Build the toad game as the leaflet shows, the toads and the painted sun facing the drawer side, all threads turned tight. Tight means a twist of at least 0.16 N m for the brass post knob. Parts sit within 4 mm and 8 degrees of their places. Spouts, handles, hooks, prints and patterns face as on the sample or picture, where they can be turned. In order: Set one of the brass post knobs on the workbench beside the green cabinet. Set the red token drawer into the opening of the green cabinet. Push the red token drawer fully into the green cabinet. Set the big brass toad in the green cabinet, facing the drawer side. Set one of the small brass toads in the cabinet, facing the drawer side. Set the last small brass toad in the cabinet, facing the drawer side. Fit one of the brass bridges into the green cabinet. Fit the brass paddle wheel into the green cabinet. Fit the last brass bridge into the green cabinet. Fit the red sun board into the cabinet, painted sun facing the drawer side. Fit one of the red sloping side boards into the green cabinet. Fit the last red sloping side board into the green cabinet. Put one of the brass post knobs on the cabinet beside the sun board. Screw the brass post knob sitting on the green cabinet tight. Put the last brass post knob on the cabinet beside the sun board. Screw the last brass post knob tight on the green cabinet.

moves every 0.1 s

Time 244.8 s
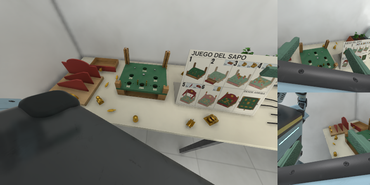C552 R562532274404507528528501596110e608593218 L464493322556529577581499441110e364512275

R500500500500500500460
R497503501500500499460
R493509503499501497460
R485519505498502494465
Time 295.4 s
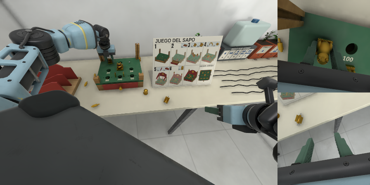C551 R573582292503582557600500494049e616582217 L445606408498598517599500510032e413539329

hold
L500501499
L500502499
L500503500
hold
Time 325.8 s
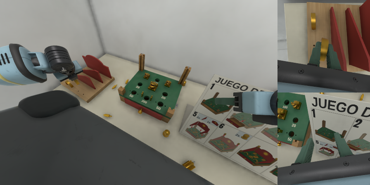C552 R573567292503582557600500494049e622564222 L405592351463582543576499565015e362545285

L514458517500528501500
L522465512501528501500
L534478505501528500500
L545488498500527500500
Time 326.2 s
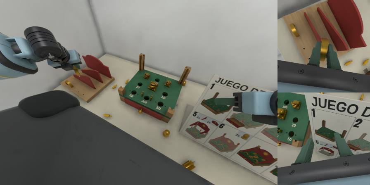C552 R573567292504582557600500494049e622564222 L417579355484582555596499529015e361544283

L552495493500527500500
L555499490500528500500
L556500489500528500500
L556500488500528500500
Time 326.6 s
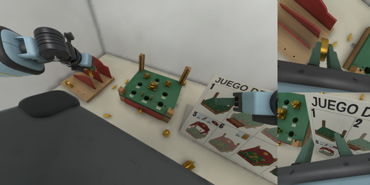C552 R573567292504582557600500494049e622564222 L441578351507582557599500487015e365542290

L556500488500528500500
L556500488500527499500
L556500487500527499500e519490526
Re501497497 L555500487500528500500e522488526
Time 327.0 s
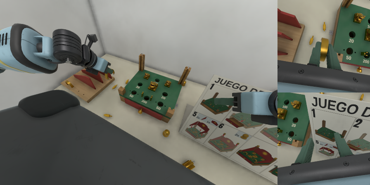C552 R573568292504582558600500494049e622565222 L465579346530582550586500449015e372540301

L555500487500528500500e525489528
L555500486500527500500e528491529
L555498486500527500500e530490528
L554499486500528500500e533490527
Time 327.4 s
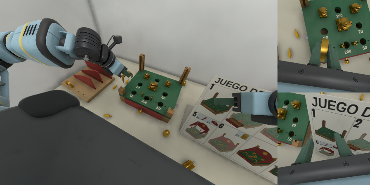C552 R573568292504582557600500494049e623564221 L489579339547582533557500418015e385535314

L553500485500528500500e535492526
L554500485500528499500e539493525
L554500485500527499500e542493523
L552499485500527500500
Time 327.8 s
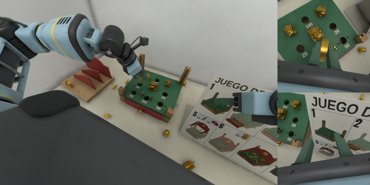C552 R573567292504582557600500494049e623564221 L512578332556582511519500402015e402531324

L550500484500528500500
L547503483500528500500
L536509479500527499500
L523517475500526499500
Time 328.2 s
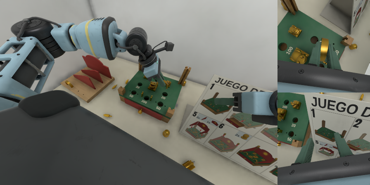C552 R573567292504582557600500494049e622564221 L530581324556582487478500402015e421533331

L509525474501523500500e516513504
L500530475501520500500
L497529482500514500500
L497525489499508500500
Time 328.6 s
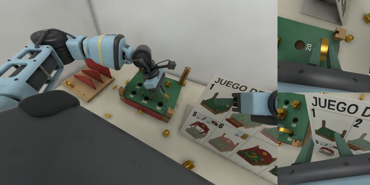C552 R573568292503582557600500494049e623564221 L531594315551582474454500411015e426540332

L498516495500504500500
L499509499
L500504500
hold
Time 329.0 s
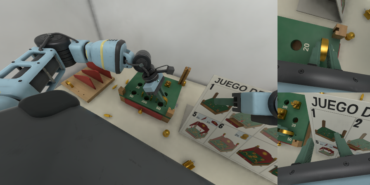C552 R573568292503582557600500494049e623564221 L531597314550582473452500412015e427543332

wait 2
L500500500
L499502499
L499505499500500501500
L500506499
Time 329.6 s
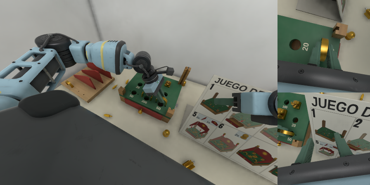C552 R573568292504582557600500494049e623564221 L530599314550582473452500412015e427543332

L500506500
L500505500
L500505500
L500507500
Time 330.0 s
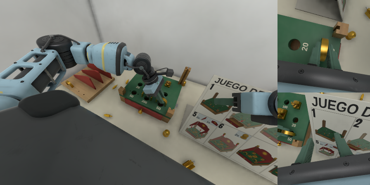C551 R573568292504582557600500494049e623564221 L531600314550582473452500412015e427544333

L500509500
L500509500
L500510500
L500511500
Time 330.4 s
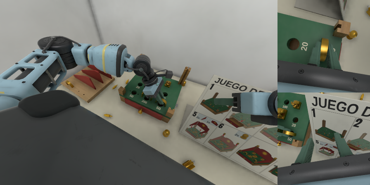C551 R573568292504582557600500494049e623564221 L530602314550582473452500412015e427545333

L500511500
L500512500
L500500501500500500500
hold
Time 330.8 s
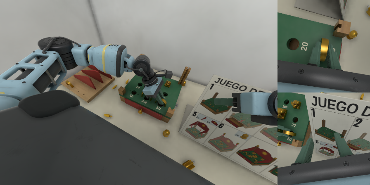C551 R573568292503582557600500494049e623564221 L530602314550582472452500412015e427546332

L501500500
hold
hold
hold
L501500500500500500516
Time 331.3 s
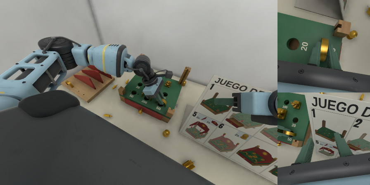C552 R573568292504582557600500494049e623564221 L530602314550582472452500412015e427546332

hold
hold
L500501500
L499500500
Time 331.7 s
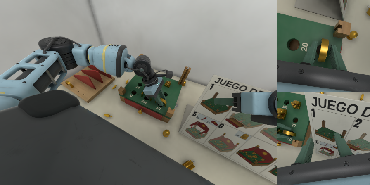C552 R573568292503582557600500494049e623564221 L531602314550582472452500412031e427546332

L497496501
L496489502
L494482502
L493477500500499500526
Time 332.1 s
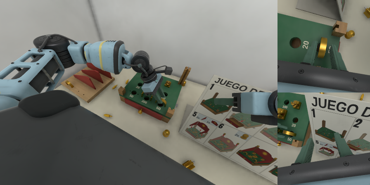C552 R573568292503582557600500494049e623564221 L529597314550582473452500412032e425544332

L496479492500495501500
L501484480500492501500
L508492466501488502500
L512498456501484502500
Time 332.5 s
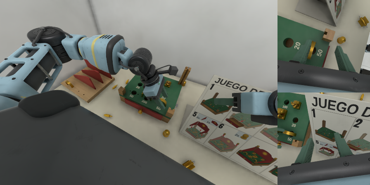C552 R573568292504582557600500494049e623564221 L530591304552584481466500406057e426538332

L514500452501482502500e534497503
L514500451500482502500e543503502
L514502451500482502500
L514504451500481502500
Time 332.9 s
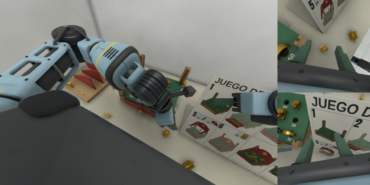C552 R573568292504582557600500494049e623564221 L535591285552585494488500401057e444538333

L514509452500481502500
L513516453500481502500
L511523455499481502500e568516475
L511527457499481502500
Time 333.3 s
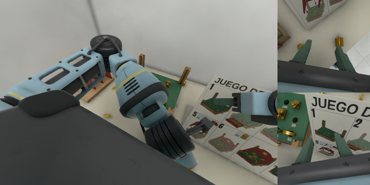C552 R573568292504582557600500494049e623564221 L541599262549587510519500402057e473542325

L511529459499482502500
L511528462499484502500
L509526473500488502500
L508522483500492501500
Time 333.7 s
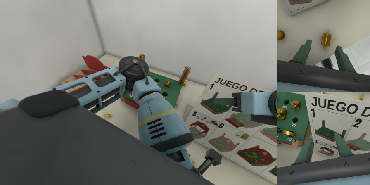C551 R573568292504582557600500494049e622564221 L545611248543588519540501408057e494553310

L506515492499496500500
L504509498
L502504501
hold
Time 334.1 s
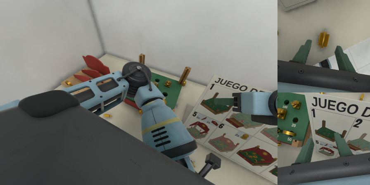C552 R573568292503582557600500494049e623564221 L547614247543588519542500409057e496556308

hold
hold
L501504501
L503508502
L505514503
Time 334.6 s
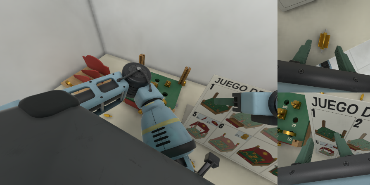C552 R573568292503582557600500494049e623564221 L548617248543588519542500409057e496557308

L508519504e500505498
L508519504
L507516503
L505511502
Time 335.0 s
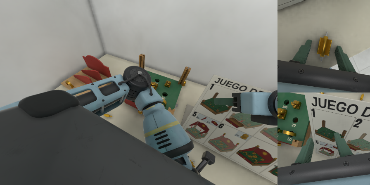C552 R573568292503582557600500494049e623564221 L551625249542588519542500409057e496560307

L503505501
L501502500
L500501500
hold
L500500500500501500460
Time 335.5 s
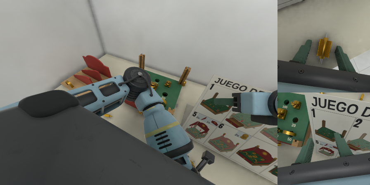C552 R573568292503582557600500494049e623564221 L552625249543588519542500409057e496561307

L500500500500501500460
L500500500500500500460
L500500500500500500460
L500500500500500500473
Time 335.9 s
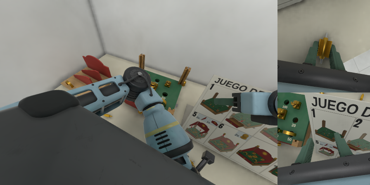C552 R573568292503582557600500494049e623564221 L552625249543588519541500409026e496561307

hold
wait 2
L500497500
L500493500
L499486502
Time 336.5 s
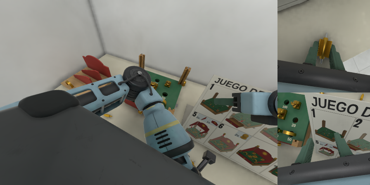C552 R573568292503582557600500494049e623564221 L552623249543588519541500409026e496560307

L498481505500502500500
L494476511500505500500
L490473519500507500500
L485472527500510500500e470473528
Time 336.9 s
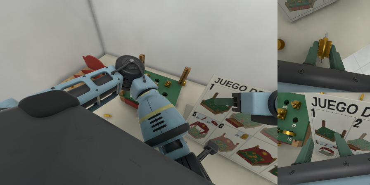C551 R573568292503582557600500494049e623564221 L549614254544588516535500406026e491554313

L482471533500513500500e460469531
L482471535500514500500e452470531
L481471535500515500500
L481473536500515500500
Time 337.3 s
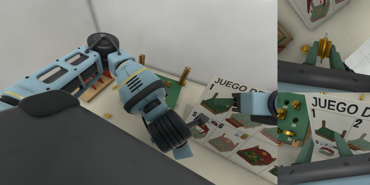C552 R573568292503582557600500494049e623565221 L540600271547588506512500401026e471541326

L480476537500514501500
L479482539500514501500
L478489540500514500500e441489508
L477495542500514500500e442493504
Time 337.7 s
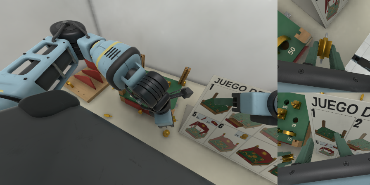C552 R573568292503582557600500494049e623565221 L531594288547588496491500400026e445535333

L476498544500515500500
L476500544500515500500
L476500544501515500500
L476500544501515500500
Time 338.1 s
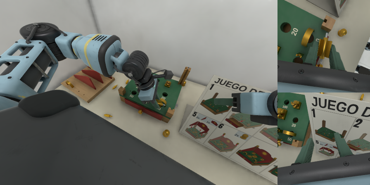C552 R573568292503582557600500494049e623565221 L521594307545588486470500405026e423536332

L476500543500514500500
L479503537500513501500
L484506530501511500500
L489511520501507500500
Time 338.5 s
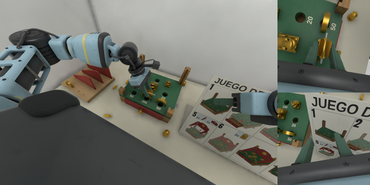C552 R573568292503582557600500494049e623565221 L512596323542588478454500411026e413539329

L494513510500504500500
L498511504e500502500
L500507502
L500503500
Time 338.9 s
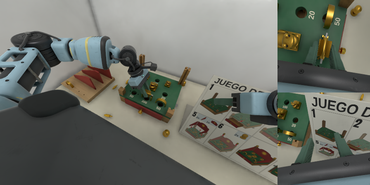C552 R573568292503582557600500494049e623565221 L511600324541588477452500412026e413541329

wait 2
L500500500
hold
L500502500
L501503501
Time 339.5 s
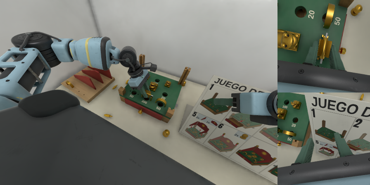C552 R573568292503582557600500494049e623565221 L511601324541588477452500412026e413541329

L501504501
L500505500
L500505499
L500505499
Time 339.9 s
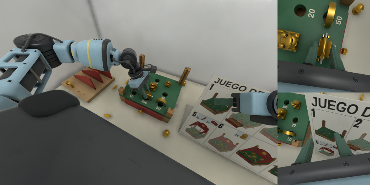C552 R573568292503582557600500494049e623565221 L512603324541588477452500412026e413542329

L500505500
L500505500
L500504500
L500504500
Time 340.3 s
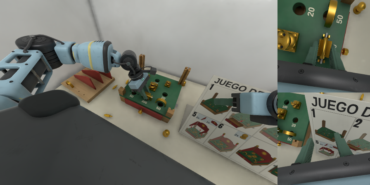C552 R573568292503582557600500494049e623565221 L512605324541588477452500412026e413543330

L500504500
L500504500
L499503500
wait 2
L500500500500500500500
hold
